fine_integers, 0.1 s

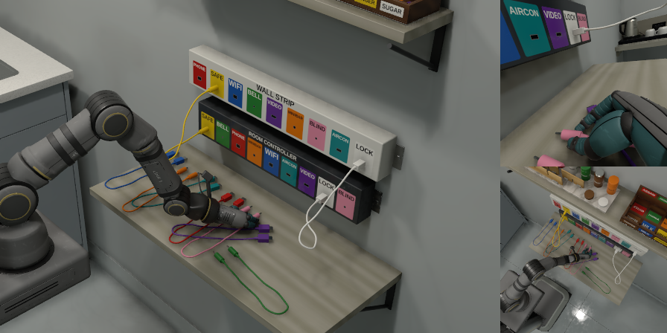R 598 -192 10, 83 7 -55, 9 -100 0, 3, tips 13 27 105, 13 48 106, 5 37 57. Base. Camera -462 -1205 1139, 60 58 -55, 71 -70 3
59814,-19181,1035,-27282,-1150,-14631,274,1290,2746,10451,1324,4844,10572,529,3716,5677,0,0,0

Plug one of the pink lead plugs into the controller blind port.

59823,-19182,1022,-27279,-1148,-14634,0,1290,3346,10251,1424,4245,10372,527,3712,5538,15,-1,0
